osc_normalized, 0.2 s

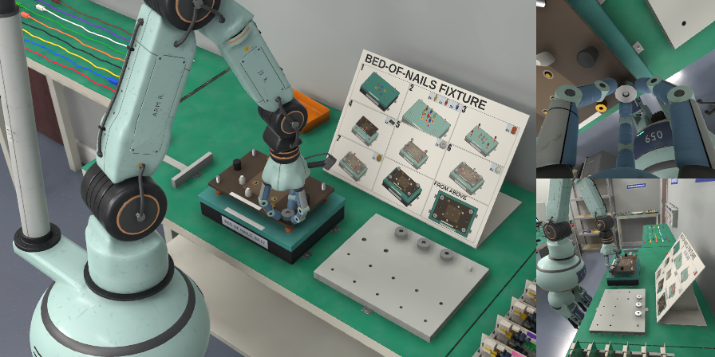R 300 -95 911, 0 0 -100, -94 -34 0, 26, tips 0 -21 146, 19 11 147, -18 11 147. Base. Camera -673 -949 2081, 56 52 -64, 65 -76 -5

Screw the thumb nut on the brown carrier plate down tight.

[0.002, 0.000, 0.001, -0.001, 0.000, 0.719, 0.55, 0.000, -0.008, 0.000, 0.007, 0.002, 0.000, -0.006, 0.004, 0.001, 0.000, 0.000, 0.000]
